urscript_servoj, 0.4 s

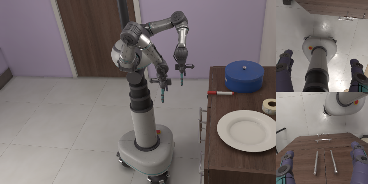R joints 167 21 -12 142 -41 -27 -69, 209 -250 559, 0 0 -100, 0 100 0, 83, tips 0 -50 96, 8 49 97, -8 49 97. L joints 111 5 58 105 105 57 0, 276 -7 497, 0 0 -100, 0 -100 0, 83, tips 0 50 96, 8 -49 97, -8 -49 97. Torso joints 235. Camera 469 -1485 1485, -25 78 -57, 97 22 -13
servoj([2.9228, 0.3694, -0.2139, 2.4743, -0.7221, -0.4682, -1.2064]) # right
rq_move(0) # right
set_thumb([0.000, -0.050, 0.096]) # right
set_index([0.008, 0.049, 0.097]) # right
set_middle([-0.008, 0.049, 0.097]) # right
servoj([1.9362, 0.0847, 1.0187, 1.8316, 1.8403, 1.0003, -0.0069]) # left
rq_move(0) # left
set_thumb([0.000, 0.050, 0.096]) # left
set_index([0.008, -0.049, 0.097]) # left
set_middle([-0.008, -0.049, 0.097]) # left
set_torso([0.235])

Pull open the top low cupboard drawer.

servoj([2.9474, 0.3764, -0.2095, 2.4755, -0.7188, -0.4940, -1.2063]) # right
servoj([1.9497, 0.0890, 1.0235, 1.8388, 1.8522, 1.0044, -0.0096]) # left
set_torso([0.192])
